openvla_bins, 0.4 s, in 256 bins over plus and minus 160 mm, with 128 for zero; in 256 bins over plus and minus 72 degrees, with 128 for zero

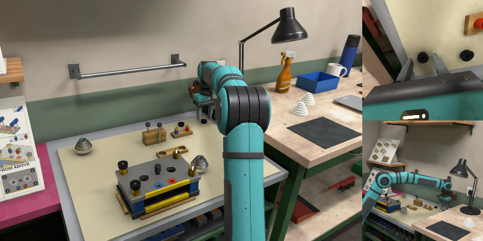R 109 -14 1277, -4 89 45, -87 19 -46, 50. Camera 601, 4 -89 -45

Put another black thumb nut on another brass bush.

127 133 131 128 128 128 116
